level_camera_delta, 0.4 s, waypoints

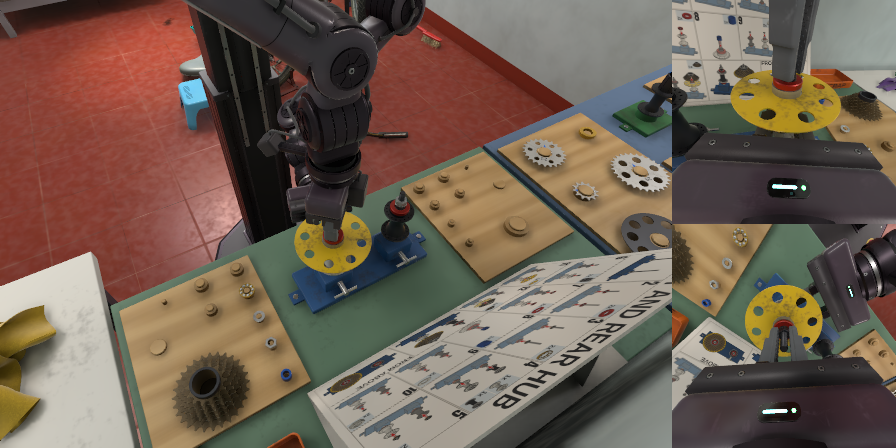R -3 489 365, -1 100 0, 24 0 97, 14. L -3 554 368, 24 21 -95, -97 0 -25, 24. Base. Camera 653, 0 80 61, 100 0 0

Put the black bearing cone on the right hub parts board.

R500496501500420500486 L499500501500500500477 B500500500
